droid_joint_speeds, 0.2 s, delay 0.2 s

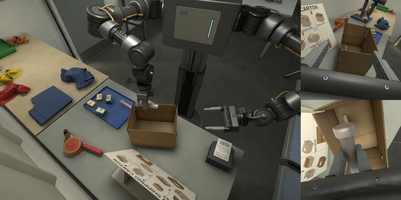R joints 102 17 -110 104 -69 1 73, 523 -114 301, 11 4 -99, -97 -23 -12, 23. L joints 84 60 -123 109 12 24 -114, 502 191 321, 25 -93 -26, -97 -26 0, 90. Torso joints 902. Base. Camera 945 133 941, -56 -29 -78, -41 91 -4

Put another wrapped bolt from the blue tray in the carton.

[-0.39, -0.24, -0.22, -0.46, 0.09, 0.05, -0.28, 1.00, 0.01, 0.02, 0.00, 0.01, -0.01, 0.00, 0.00, 0.19, -0.005, 0.000, 0.000, 0.00]
